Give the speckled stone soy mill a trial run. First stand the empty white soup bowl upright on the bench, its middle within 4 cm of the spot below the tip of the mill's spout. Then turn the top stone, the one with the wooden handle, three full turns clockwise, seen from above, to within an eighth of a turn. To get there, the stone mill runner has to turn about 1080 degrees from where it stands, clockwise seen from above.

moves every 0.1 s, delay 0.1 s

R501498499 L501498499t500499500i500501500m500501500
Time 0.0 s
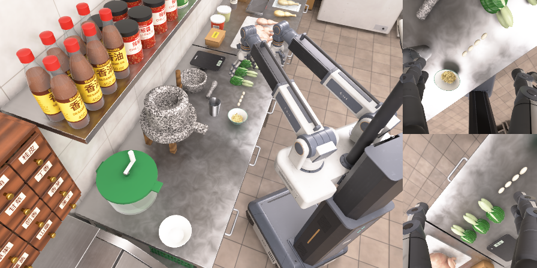C552 R605778599500600500408500460126t500425646i512574647m488574647e620723579 L562776585500600500592500540126t500575645i512426647m488426647e571721563

L498499492499499501500t500491500i500509500m500509500
L494501481498497502500t500488500i500512500m500512500
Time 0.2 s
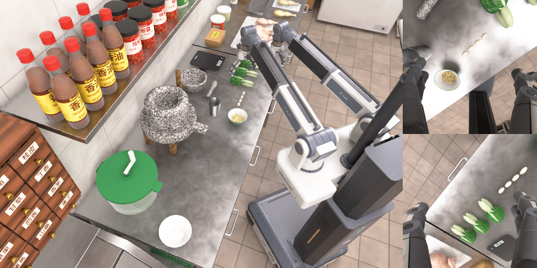C552 R605778599500600500408500460126t500425646i512574647m488574647e620723579 L562776585500600499592500540126t500574646i512427647m488427647e571721563

L488502467497496503500t500489500i500511500m500511500
R500499499 L485503456497495503500t500492500i500511500m500511500
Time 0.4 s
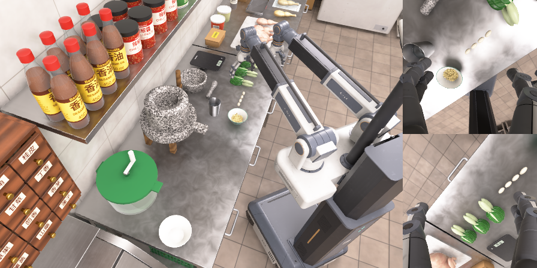C552 R605778599500600500408500460126t500425646i512574647m488574647e621723579 L559777578498600497590503543109t500564646i512437647m488437647e570722557

L483502450496494503500t500493500i500511500m500511500
L482502448496494504500t500494500i500511500m500511500
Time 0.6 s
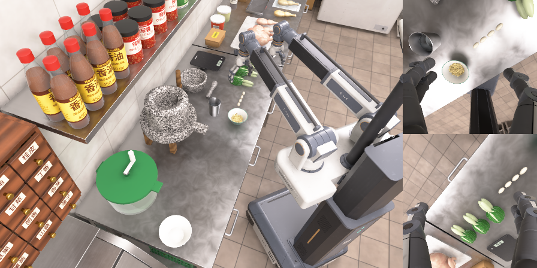C552 R605778599500600500408500460126t500425646i512574647m488574647e620723579 L555778568496600495588506546099t500560646i512444647m488444647e569723549

L481502448496494504500t500494500i500511500m500511500
L482502447496494504500t500494500i500511500m500511500
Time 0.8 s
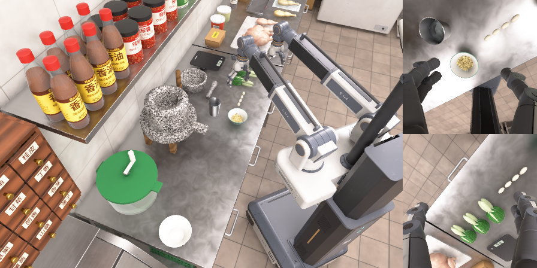C552 R605778599500600500408500460126t500425646i512574647m488574647e620723579 L551779558493599492586510550089t500556646i512450647m488450647e567724541

L482501448495494504500t500493500i500511500m500511500
L482501448495494504500t500492500i500511500m500511500
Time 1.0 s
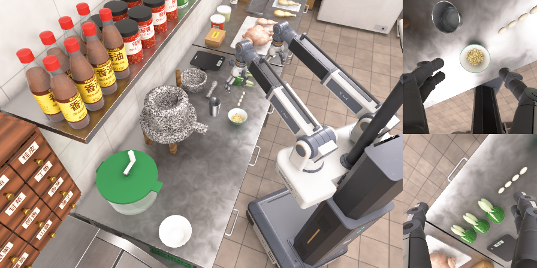C552 R605778599500600500408500460126t500425646i512574647m488574647e620723579 L547779547491599489584514553079t500552646i512456647m488456647e566725533

L482502448495494503500t500491500i500512500m500512500
L482502447495494503500t500491500i500512500m500512500
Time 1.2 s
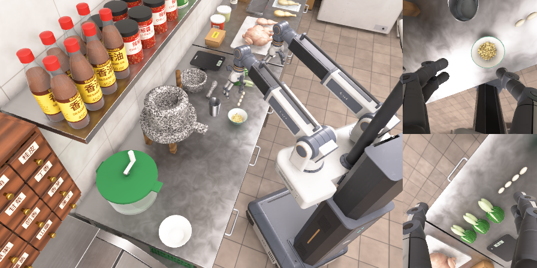C552 R605778599500600500408500460126t500425646i512574647m488574647e620723579 L544780539490598486582516555071t500549646i512461647m488461647e565725529

L482502448495494504500t500491500i500505500m500505500
L482502448495494505500t500491500i500506500m500506500
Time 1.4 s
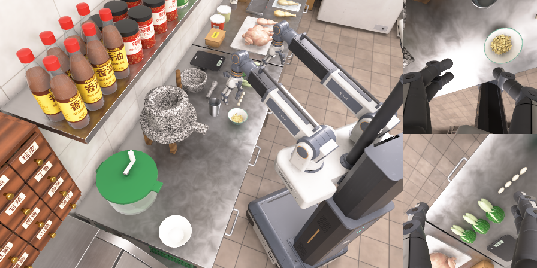C552 R605778599500600500408500460126t500425646i512574647m488574647e620723579 L540780528488598482579520558058t500543646i512468647m488468647e563726521

L482503449495494504500t500489500
L482504448495493504500t500499499i500502499m500502499
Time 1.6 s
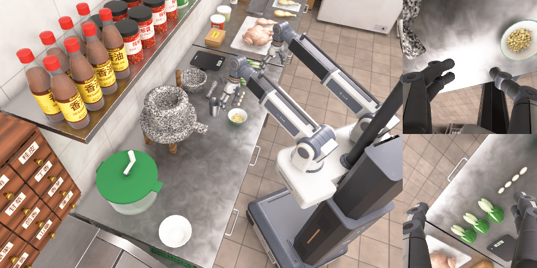C552 R605778599500600500408500460126t500425646i512574647m488574647e620723579 L535781515486596478575525562049t500536646i512471647m488471647e560728510

L481504449495493504500t500490498i500509498m500509498
L481505449495493505500t500495500i500501500m500501500
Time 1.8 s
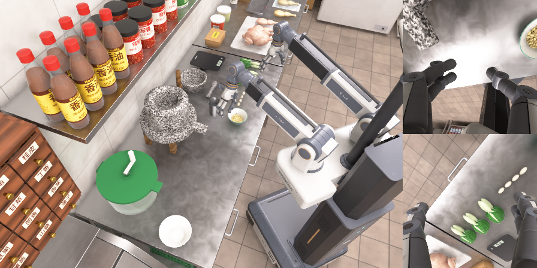C552 R605778599500600500408500460126t500425646i512574647m488574647e620723579 L531782504485595474571529564045t500535645i512473646m488473646e558730503

L481505449495494505500t500489498i500507499m500507499
L480506449495494505500t500479494i500513496m500513496
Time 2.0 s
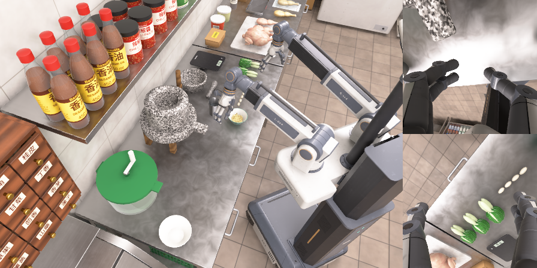C552 R605778599500600500408500460126t500425646i512574647m488574647e620723579 L527784494483594470567534567036t500529645i512475646m488475646e556732496

L480507450495493504500t500501500i500497500m500497500
L479508450495493504500t500506502
